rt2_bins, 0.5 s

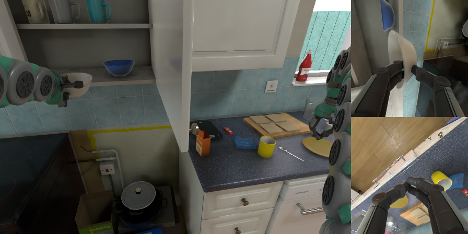R 620 -620 1122, 11 -8 -99, 50 87 -1, 0, tips 0 -6 144, 12 3 146, -12 3 146. L 639 313 1322, 90 16 -40, -40 -4 -92, 0, tips 0 10 144, 12 -5 146, -12 -6 146. Camera 41 -6 1521, 89 -6 -46, -7 -100 0

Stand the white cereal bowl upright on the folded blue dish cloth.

0 128 128 128 128 128 128 255 128 128 128 128 128 128 128 128 128 141 108 38 128 128 119 255 128 128 128 128 128 128 128 128 128
